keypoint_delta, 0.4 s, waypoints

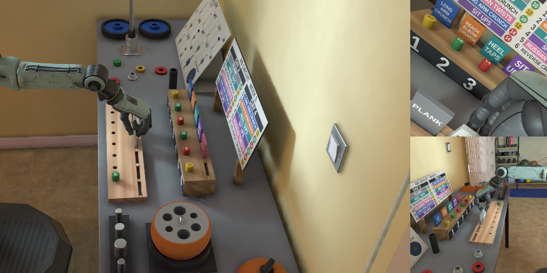R -137 1177 1438, 0 100 0, 99 0 16, 5, tips 20 40 149, 31 65 150, 9 64 150, -14 49 79. Base. Camera 1254, 5 63 77, 100 -8 0

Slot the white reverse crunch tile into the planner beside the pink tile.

R500495500506500501495500499t502523493i498489497m499494496r500500495 B500500500
